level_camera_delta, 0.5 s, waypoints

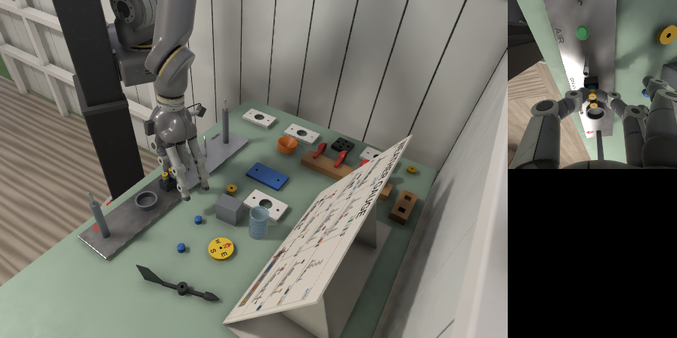R -184 605 649, -9 99 -13, 71 -3 -70, 7, tips 0 -17 174, 30 95 176, 0 14 176, -30 99 175. Base. Camera 665, 3 68 74, 100 -4 0

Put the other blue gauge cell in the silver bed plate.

R500502498500500500505t500497500i500500500m500503500r500500500 B500500500
